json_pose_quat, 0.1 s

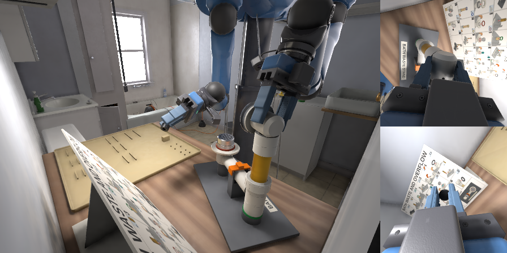R 431 -426 1073, 65 -72 -25, -60 -28 -75, 22. L 580 -192 1132, 30 -34 -89, 21 -89 41, 46. Base. Camera 925 -356 1268, -92 0 -39, 0 100 -1
{"right": {"position": [0.431, -0.426, 1.073], "rotation": [0.015, -0.513, 0.602, -0.612], "gripper": 0.022}, "left": {"position": [0.580, -0.192, 1.132], "rotation": [0.194, 0.963, 0.136, 0.131], "gripper": 0.046}, "base": [0.000, 0.000, 0.000]}

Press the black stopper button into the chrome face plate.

{"right": {"position": [0.452, -0.371, 1.086], "rotation": [0.128, -0.481, 0.578, -0.647], "gripper": 0.000}, "left": {"gripper": 0.036}}
